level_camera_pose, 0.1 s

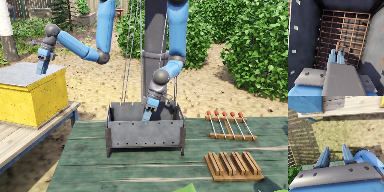R -547 410 1267, -32 92 -22, 5 25 97, 40. L 6 568 1008, -33 92 -23, -5 22 97, 8. Base. Camera 687, 0 40 92, 100 -1 0
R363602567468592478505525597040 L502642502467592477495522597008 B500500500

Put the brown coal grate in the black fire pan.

L502643502467592477495522597000
